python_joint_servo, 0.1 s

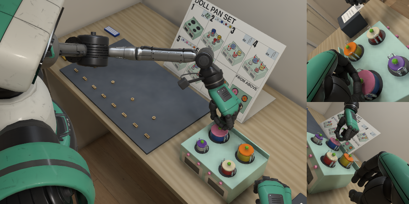R joints 23 22 -1 83 84 -74 -70, 538 -172 137, 21 46 -86, 36 79 50, 12, tips 15 33 124, 21 60 125, 4 61 125, -12 61 122, -28 63 109. L joints 53 29 -50 75 77 -66 -43, 562 92 116, 0 -1 -100, -35 94 -1, 0, tips 17 -40 106, 19 -51 107, 6 -44 68, -10 -41 61, -21 -40 55. Torso joints 292. Base. Camera 99 -584 1029, 24 66 -71, 94 -34 0
right.servo_j([0.404, 0.384, -0.025, 1.442, 1.461, -1.292, -1.221])
right.gripper.move(0.012)
right.move_thumb(0.015, 0.033, 0.124)
right.move_index(0.021, 0.060, 0.125)
right.move_middle(0.004, 0.061, 0.125)
right.move_ring(-0.012, 0.061, 0.122)
right.move_little(-0.028, 0.063, 0.109)
left.servo_j([0.932, 0.514, -0.873, 1.301, 1.339, -1.145, -0.755])
left.gripper.move(0.000)
left.move_thumb(0.017, -0.040, 0.106)
left.move_index(0.019, -0.051, 0.107)
left.move_middle(0.006, -0.044, 0.068)
left.move_ring(-0.010, -0.041, 0.061)
left.move_little(-0.021, -0.040, 0.055)
torso.move(0.292)
base.move(0.000, 0.000, 0.000)

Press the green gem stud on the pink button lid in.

right.servo_j([0.404, 0.384, -0.025, 1.441, 1.461, -1.292, -1.222])
right.move_ring(-0.013, 0.061, 0.122)
left.servo_j([0.928, 0.510, -0.874, 1.291, 1.338, -1.138, -0.763])
left.move_thumb(0.017, -0.041, 0.105)
left.move_index(0.019, -0.050, 0.107)
left.move_middle(0.006, -0.044, 0.069)
left.move_ring(-0.011, -0.041, 0.061)
